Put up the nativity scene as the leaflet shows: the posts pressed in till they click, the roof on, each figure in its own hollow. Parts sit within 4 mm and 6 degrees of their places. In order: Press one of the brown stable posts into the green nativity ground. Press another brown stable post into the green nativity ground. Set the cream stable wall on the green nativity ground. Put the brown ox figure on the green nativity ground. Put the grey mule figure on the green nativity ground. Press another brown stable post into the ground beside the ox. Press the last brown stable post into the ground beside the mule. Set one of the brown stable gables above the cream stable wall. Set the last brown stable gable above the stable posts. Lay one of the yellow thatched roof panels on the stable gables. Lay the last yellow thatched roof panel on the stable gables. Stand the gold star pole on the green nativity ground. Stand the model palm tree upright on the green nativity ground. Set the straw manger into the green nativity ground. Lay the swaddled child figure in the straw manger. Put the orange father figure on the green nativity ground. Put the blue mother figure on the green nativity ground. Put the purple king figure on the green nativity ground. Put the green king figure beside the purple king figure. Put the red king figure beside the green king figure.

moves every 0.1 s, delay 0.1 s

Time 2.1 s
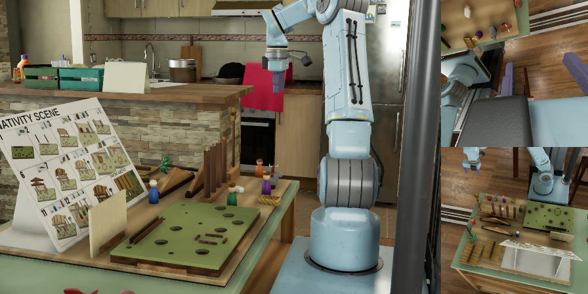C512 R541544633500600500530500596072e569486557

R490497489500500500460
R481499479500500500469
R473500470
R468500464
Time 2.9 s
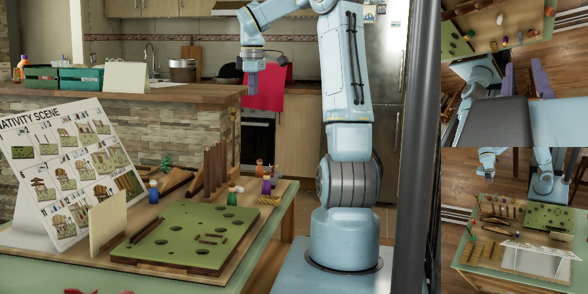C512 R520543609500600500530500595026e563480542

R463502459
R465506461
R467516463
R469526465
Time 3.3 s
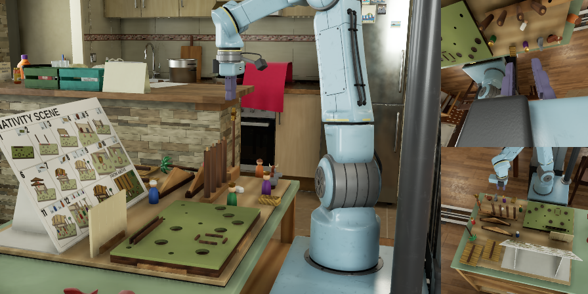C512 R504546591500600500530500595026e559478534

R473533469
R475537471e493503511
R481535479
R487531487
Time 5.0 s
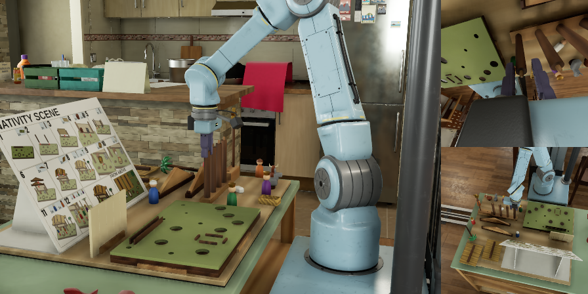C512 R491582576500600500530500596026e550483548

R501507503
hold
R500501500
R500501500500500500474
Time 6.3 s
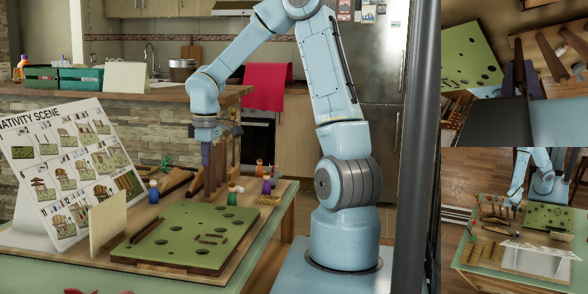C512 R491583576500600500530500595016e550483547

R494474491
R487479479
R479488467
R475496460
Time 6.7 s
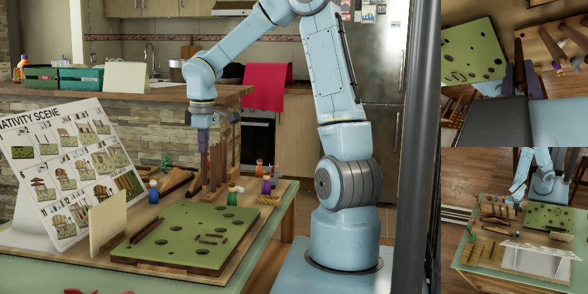C512 R488575571500600500530500595016e551481542

R474499456e488501496
R473500454e486502498
R473500454e484503497
R474500455
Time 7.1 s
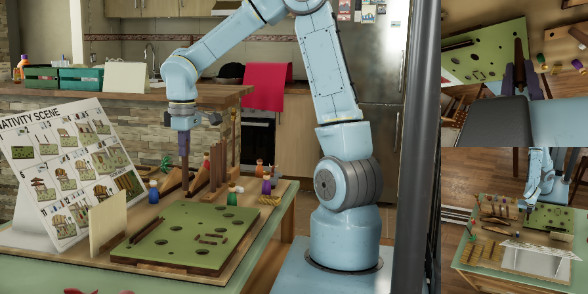C512 R477574552500600500530500595016e545481539

R475500454
R475500453
R476500453
R477500453
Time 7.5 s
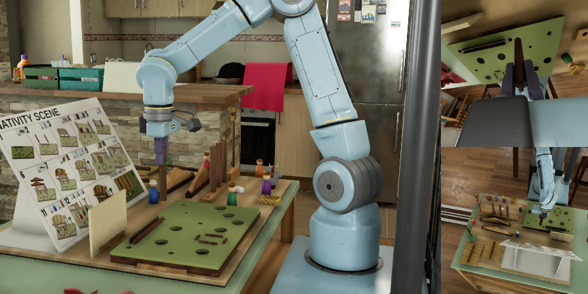C512 R464574529500600500530500596016e534484536

R478500452
R480500452e475509492
R483500451e475509490
R487500452e478508486
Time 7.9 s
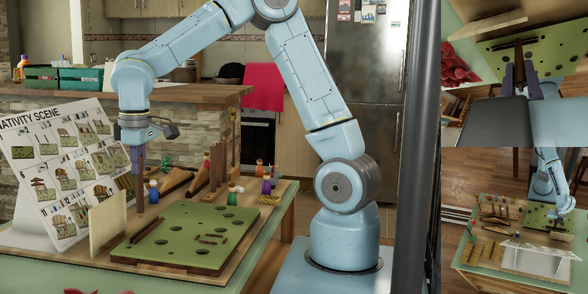C512 R455574508500600500530500595016e523487532

R493502455e483507485
R500507465
R505511476
R506511487
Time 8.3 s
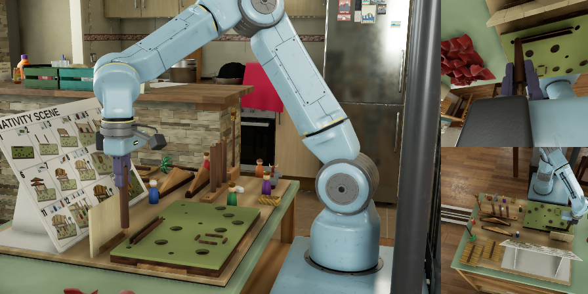C512 R453576491500600500530500595016e517490526

R504508494
hold
R500501500
hold
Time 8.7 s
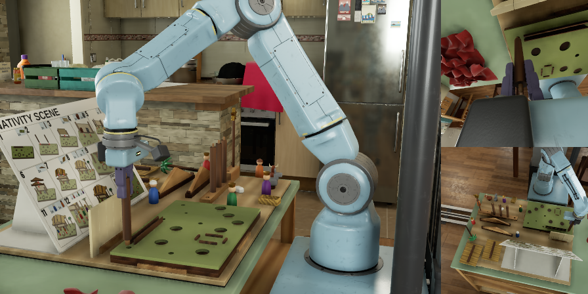C512 R454578488500600500530500595016e516490526

hold
R502502500
R502503500
R501504500
R501505500
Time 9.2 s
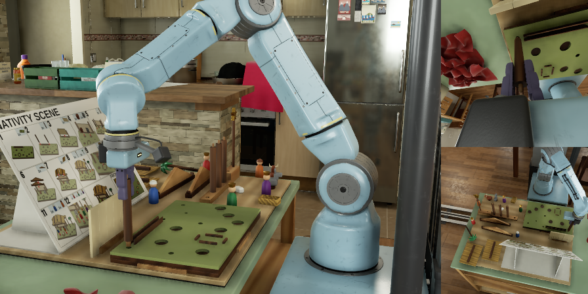C512 R455579488500600500530500596016e516490526

R500506500
R500506500
R500508500
R500509500
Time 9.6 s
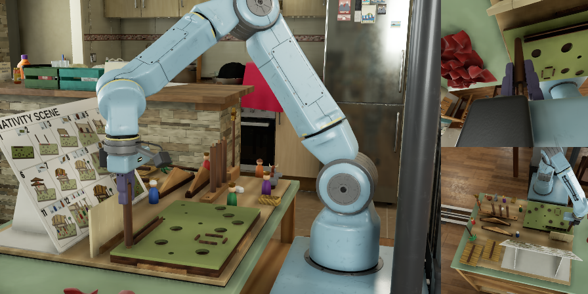C512 R455582488500600500530500596016e515491526

R500509500
R500511500
hold
hold
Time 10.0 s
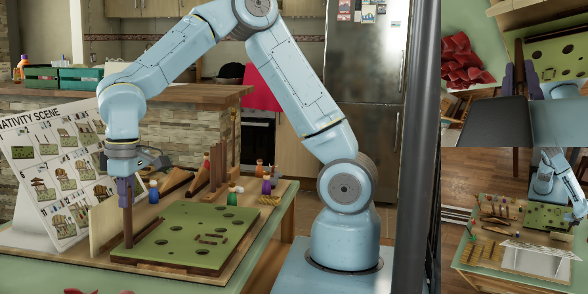C512 R455583488500600500529500596016e514491525

R501505501
R501501500
R501498500
R500496500
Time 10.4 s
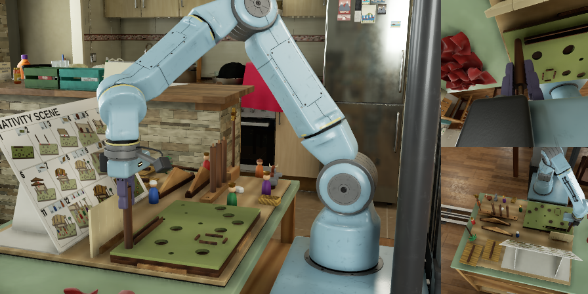C512 R455584488500600500530500596016e514491526

R500495500
hold
hold
hold
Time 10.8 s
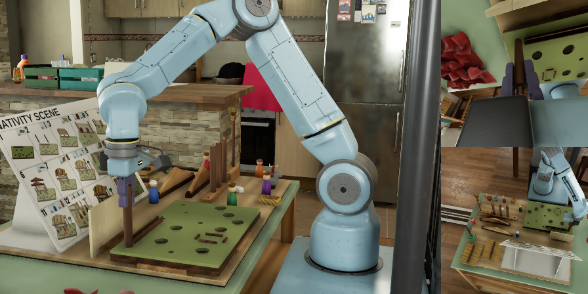C512 R455583488500600500530501596016e515491526

R500499500
R500500500500500499510
hold
hold
hold
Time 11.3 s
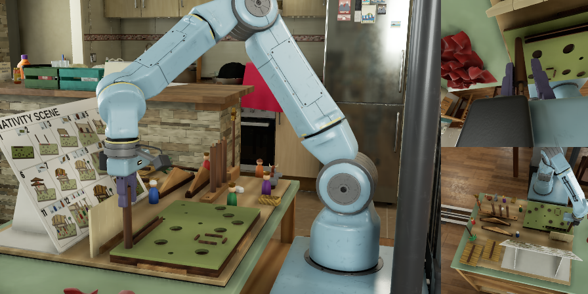C512 R455583488500600500530500596026e515491526

hold
R500500499
R500498497
R500494498
R500489499
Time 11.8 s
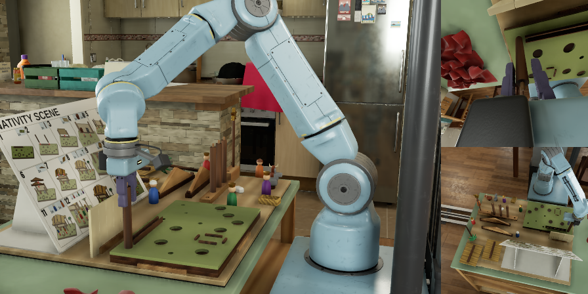C512 R455582487501600500530500596026e514491525

R500478501
R501468503
R504472510
R508482520e519491507
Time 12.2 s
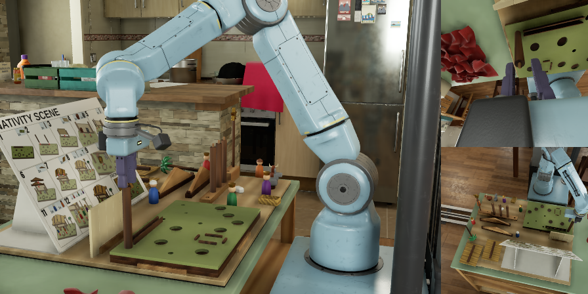C512 R455570489500600500530500595026e521487525

R513491533e523490511
R517497544e527489510
R519499549e529490508
R520500550e528491506
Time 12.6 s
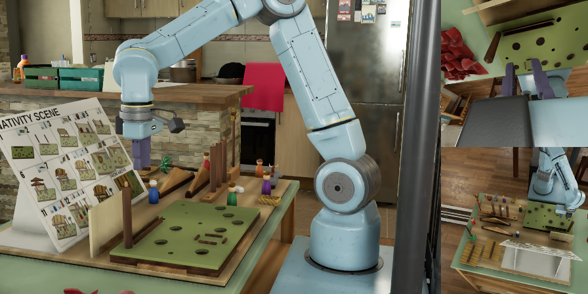C512 R461568504500600499530500595026e529484528

R520500549e526493504
R520500549e523494503
R520500550501500500500e521495502
R520500549
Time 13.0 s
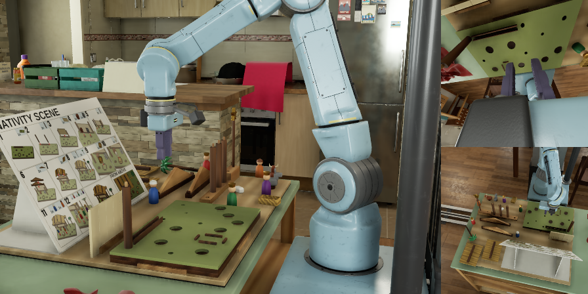C512 R471568529500600500530500596026e544480531

R520500550
R519500551
R520500550
R520500549
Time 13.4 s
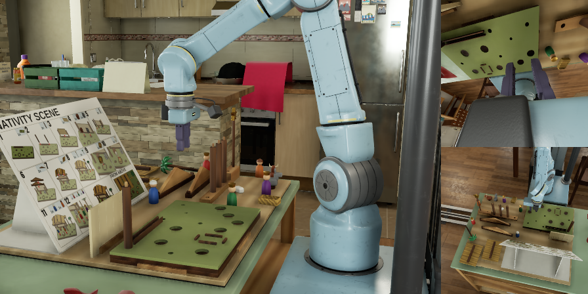C512 R479568549500600500530500596026e548479532

R520500550
R519500550
R520500549
R519501546e506504519
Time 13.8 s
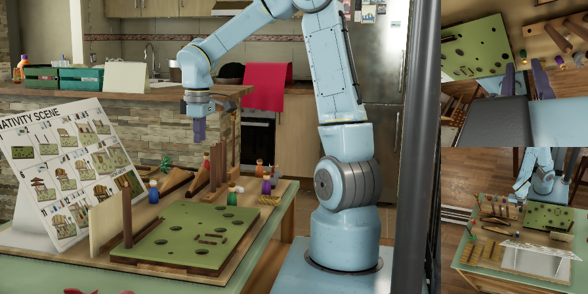C512 R488568571500600500530500596026e551479536

R516503540e505505520
R512505530
R507507518
R503508508
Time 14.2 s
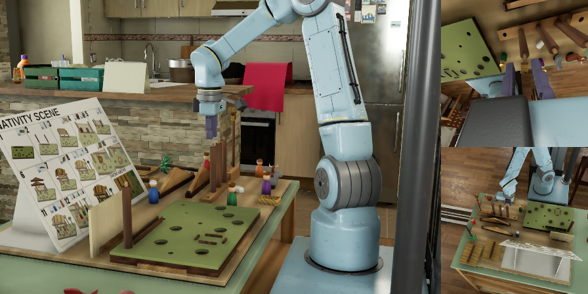C512 R494570587500600500530500596026e553482545

R501506502
hold
R500500500
hold
R500501500
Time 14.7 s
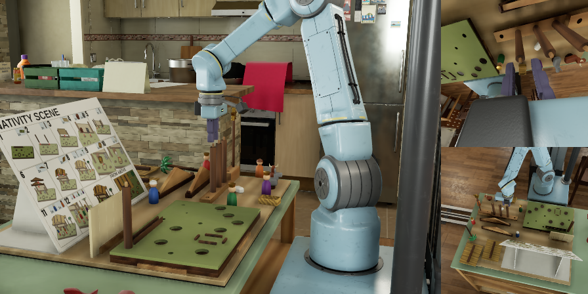C512 R494572588500600500530500596026e553482546

R500505500
R500511500
R500518500
R500523500
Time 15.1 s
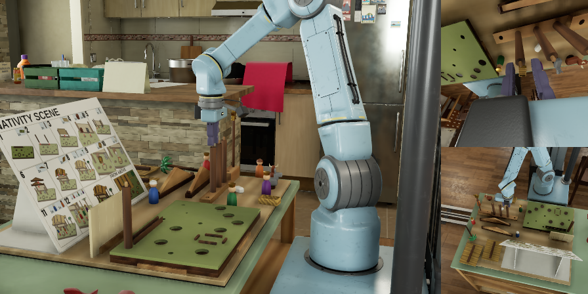C512 R494576588500600500530500595026e552483548

R500522500
R500518500
R500511501
R500506502
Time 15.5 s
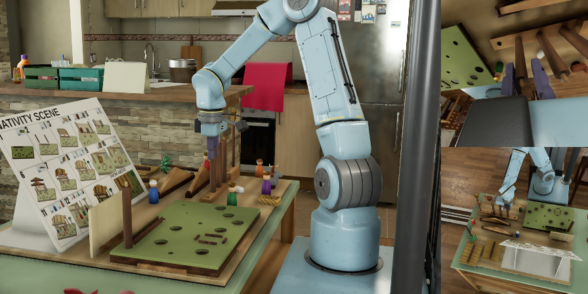C512 R494584588500600500530500596026e550485552

hold
hold
R500500500500500500474
hold
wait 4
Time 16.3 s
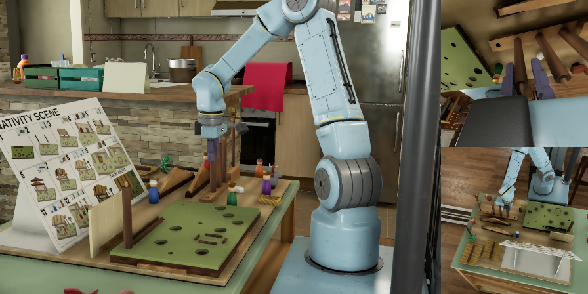C512 R495585588500600500530500596026e550485553

hold
hold
R500499500
R500494500
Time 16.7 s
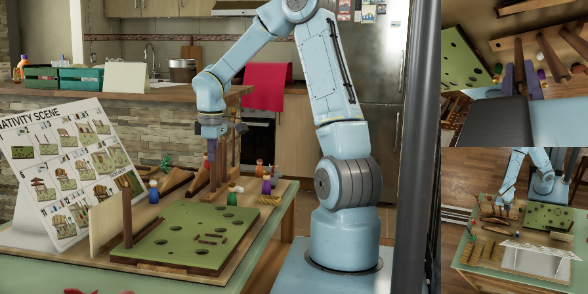C512 R495585588500600500530500596016e550485553

R500489499
R498482494
R494479487
R487485474
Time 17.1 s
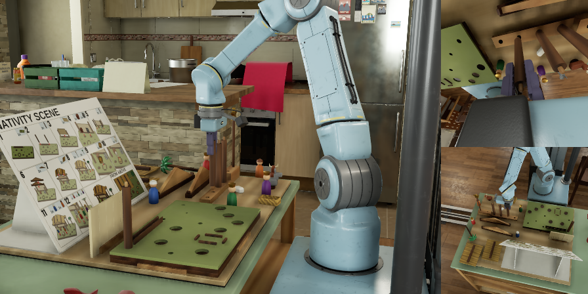C512 R494579586500600500530500595016e551484550

R482493463
R479499456
R479500453
R478500451e491498490
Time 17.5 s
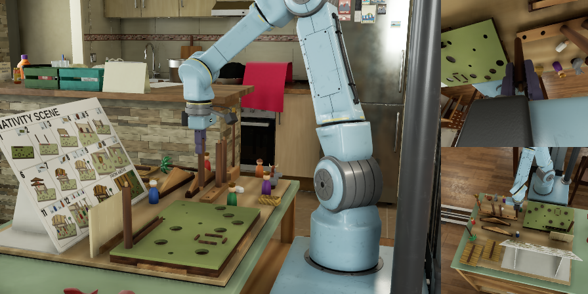C512 R486576570500600500530500595016e549481542

R477500451e490499492
R478500453e488501492
R478500453
R479500454
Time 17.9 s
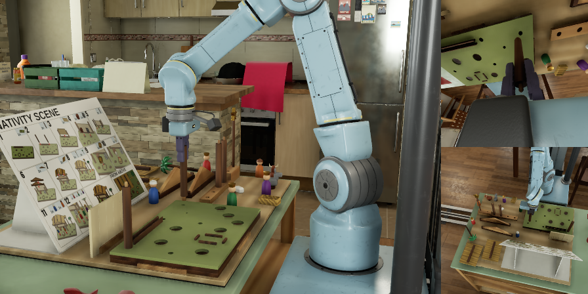C512 R475576546501600500530500595016e543481537

R480501458
R484502467
R489503476
R494504486
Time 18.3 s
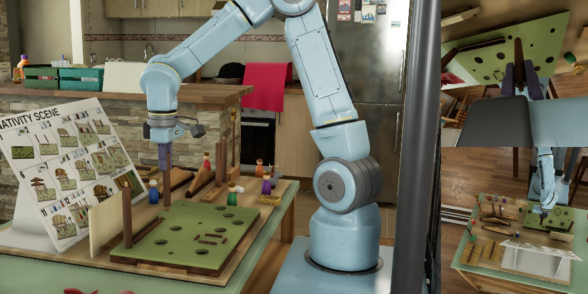C512 R468577531501600500530500595016e537482535

R497506494
R499504498
R500502499
hold
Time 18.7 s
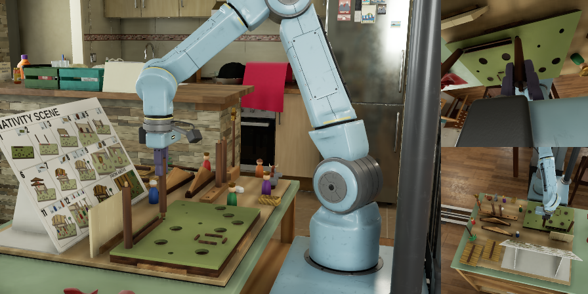C512 R467579529500600500530500596016e535483535

hold
hold
R500501500
R499502500
R499504500
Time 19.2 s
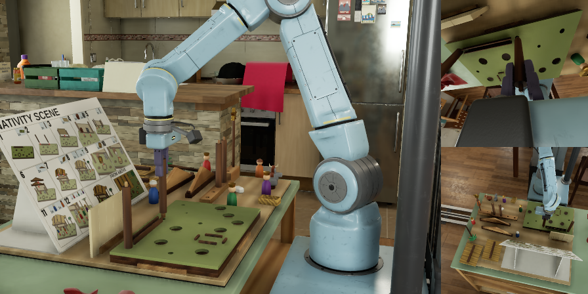C512 R467579529500600500530500596016e535483535

R500505500500501500500
R501506500
R500506500
R500508500
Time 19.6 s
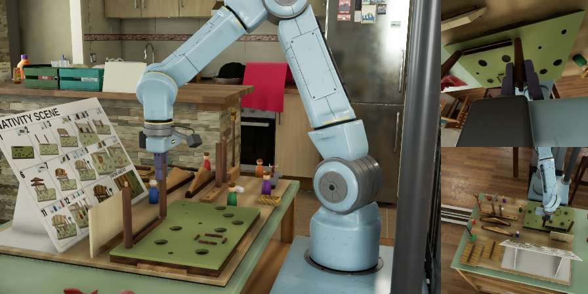C512 R467581529500600500530500595016e534484536

R500509500
R500508500
R500511500
hold
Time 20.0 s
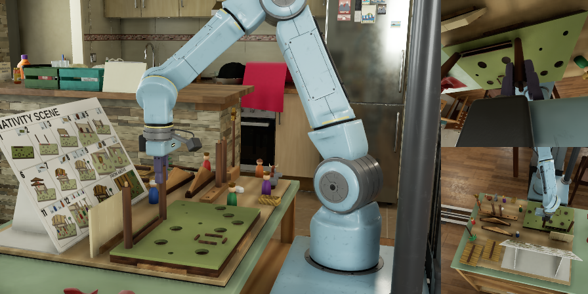C512 R467583529500600500530500595016e532484536

R501509501
R501504501
R500500500
R500497500
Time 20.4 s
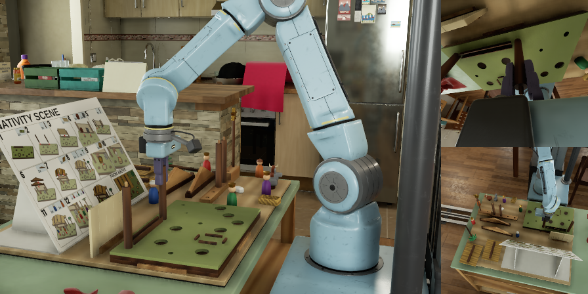C512 R467584529500600500530500595016e532484536

R501495500
hold
R500495500
hold
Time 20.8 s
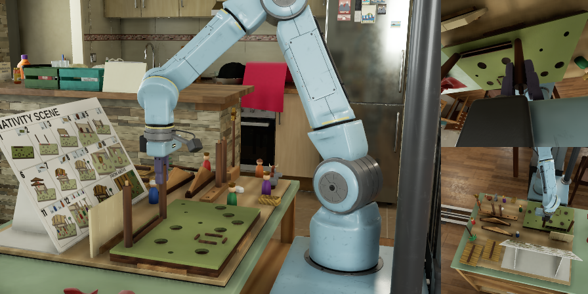C512 R467583529499600500530500595016e533484536

hold
hold
R500498500
R500499500499500499510
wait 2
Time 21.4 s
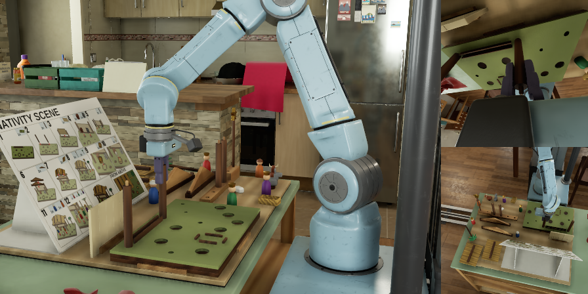C512 R467583529500600500530500595023e533484536

hold
hold
R500500499
R499498498
R499494498
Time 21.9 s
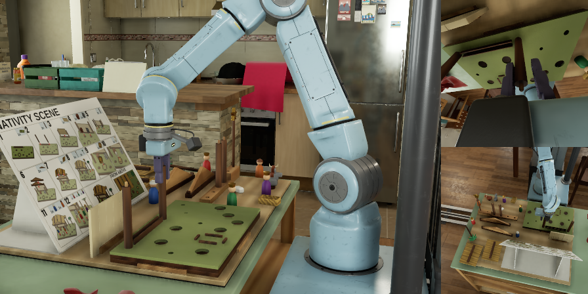C512 R467583529500600499530500595026e533484536

R500489499
R500479500500499500500
R499470499500498500500
R497472497500494500500e510496496
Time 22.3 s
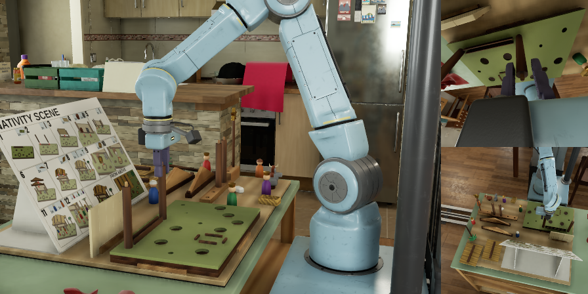C512 R467575528500600500529500596026e537482533

R494482494500488500500
R489491491500481500500
R487497488500475500489
R485500487500471500500
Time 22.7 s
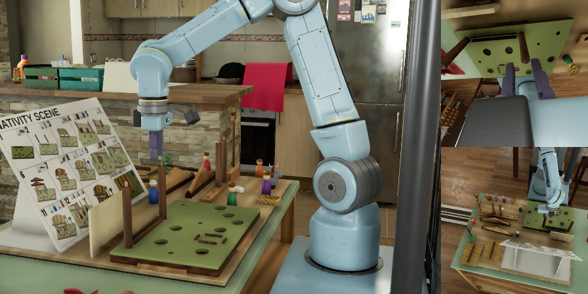C512 R464568526500600500513500599026e537482533

R484501486500470500500
R484500485500469500500
R484500486500469500500
R485500486500470500500e482510510
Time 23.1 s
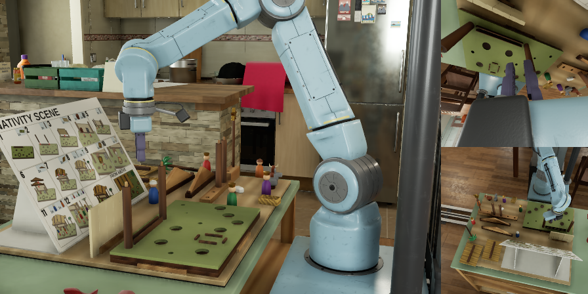C512 R456568519501600500461500592015e528486538

R484501486500470500500e482511510
R484502486500470500500e481512508
R485505486500470501500
R485515486500471501500
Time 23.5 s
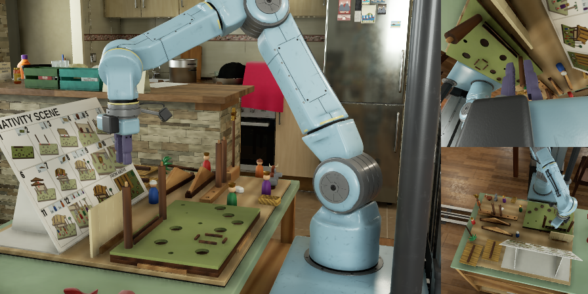C512 R450569513501600500428501569015e522490541

R486526487500473500500
R489531490500479500500
R494528494500487500500
R497519497500494500500
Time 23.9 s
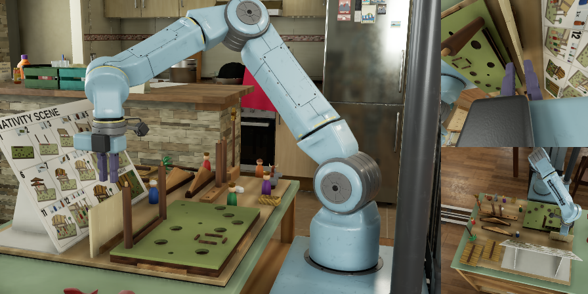C512 R444578508501600500407500536015e511497543

R499510499500498501500
hold
R500500501500500500500
hold
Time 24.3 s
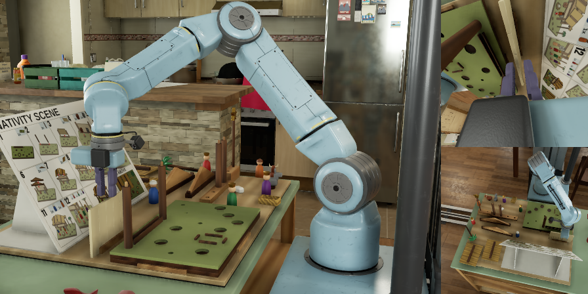C512 R444584507500600500405500530015e509500544

R500501500
hold
R500505498
R500510497499500500500
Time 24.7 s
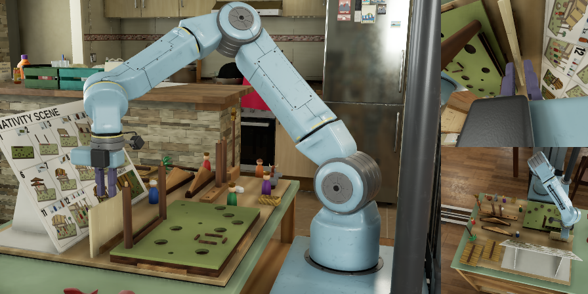C512 R444584507500600500405500530015e508500544

R500513498
R500513500
R498510500
R498506500
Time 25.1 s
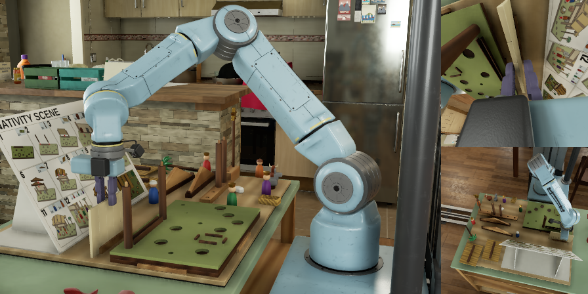C512 R444589506500600500405500530015e506502544

hold
hold
R500500500500500500485
hold
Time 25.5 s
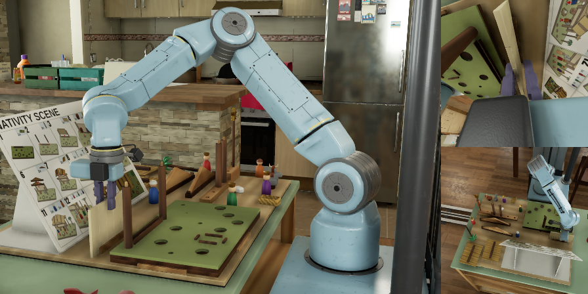C512 R443591506500600499405500530015e505503544

hold
hold
R500499500
R500495500
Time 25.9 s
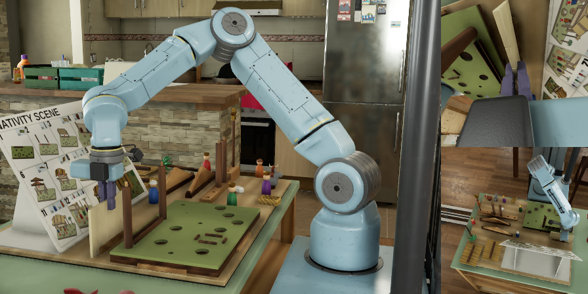C512 R443591506500600500405500530005e505503544

R500489501
R504479504e512491502
R511472508e521486503
R524476511e530481503
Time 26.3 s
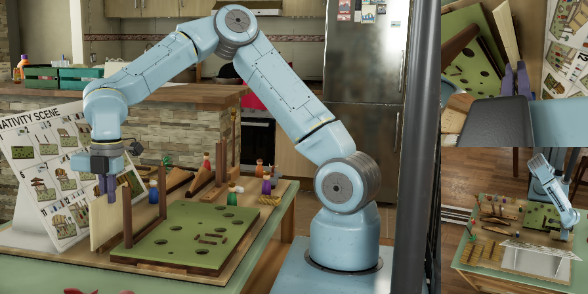C512 R444584508500600499405500530005e511499545

R535485510e534479503
R535495505
R530501499
R519505496
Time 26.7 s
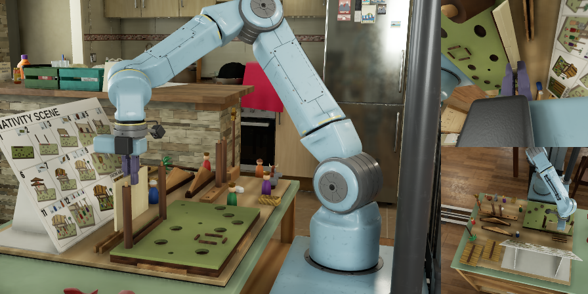C512 R458579511500600500405500530005e524491545

R509506497
R503504499
R502502500
hold
